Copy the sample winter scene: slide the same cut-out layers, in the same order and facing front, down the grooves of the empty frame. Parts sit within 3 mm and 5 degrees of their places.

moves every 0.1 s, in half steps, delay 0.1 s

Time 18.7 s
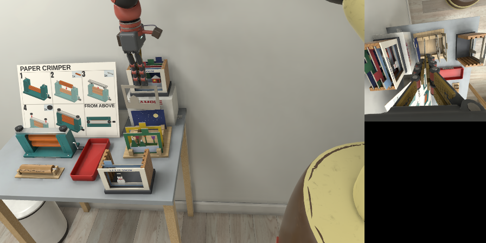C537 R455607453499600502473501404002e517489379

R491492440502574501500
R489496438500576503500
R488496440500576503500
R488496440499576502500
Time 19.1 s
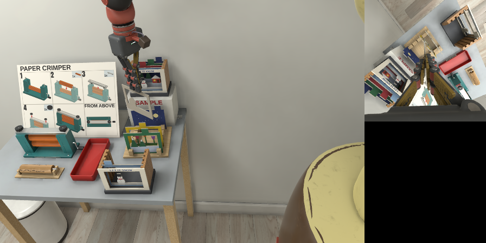C537 R453607441499600503427501431002e517483372

R485496443502578501500
R482496443502578501500
R484496442502576501500
R481496445502576501500
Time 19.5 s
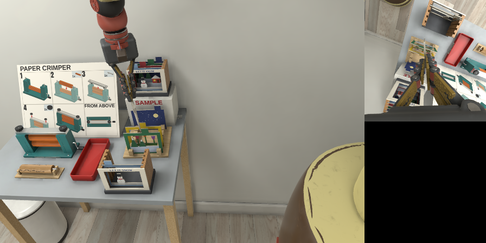C537 R449607429500600504402500481002e515479366

R481496448502576501500
R483496449501576498500
R482496451501576498500
R482496451503578500500
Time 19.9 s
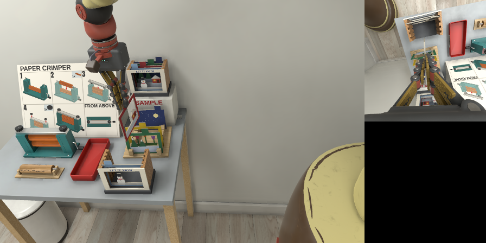C537 R445607419502600505406500535002e512478360

R482498453503578500500
R483496455503576500500
R484496457501576498500
R484496457501576498500
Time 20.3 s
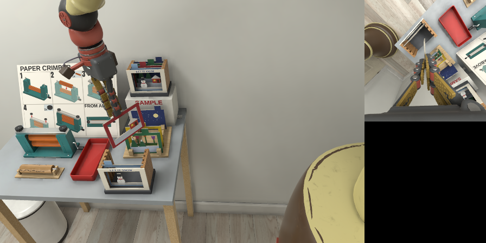C537 R441607409505600505439499579002e509478356

R484498460501576498500
R485504462501576498500
R487510466501570498500
R494522476501546498500
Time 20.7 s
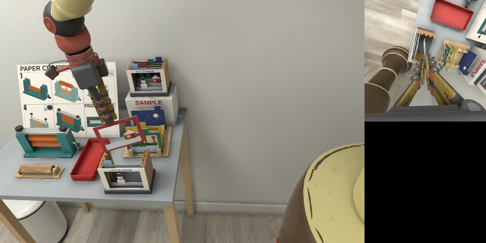C537 R437608401508600502490499599002e505480354

R500528487500520500500
R502522494
R501508498502502501500
hold
